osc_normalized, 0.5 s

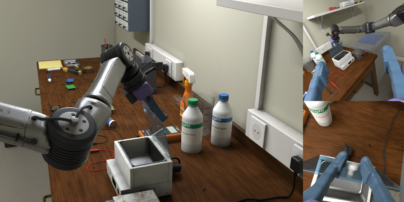R 601 -530 1018, 41 -39 -83, -69 -72 0, 24. L 375 73 1238, -3 -99 -11, -100 3 1, 100. Camera -282 -960 1418, 83 43 -34, 46 -89 0

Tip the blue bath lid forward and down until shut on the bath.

[-0.031, 0.035, -0.005, -0.025, -0.015, 0.003, 0.75, 0.000, 0.000, 0.000, 0.000, 0.000, 0.000, -1.00]
